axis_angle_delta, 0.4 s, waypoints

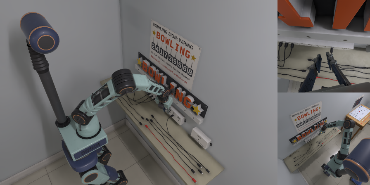R 552 -100 140, 34 12 -93, 37 -93 1, 22. Base. Camera -145 -784 1205, 41 60 -68, 83 -56 1

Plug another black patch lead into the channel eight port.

position: -2.1 4.0 -2.5; rotation: 0.02 0.01 1.00 28.1; gripper: 2.1
base: 0.0 0.0 0.0
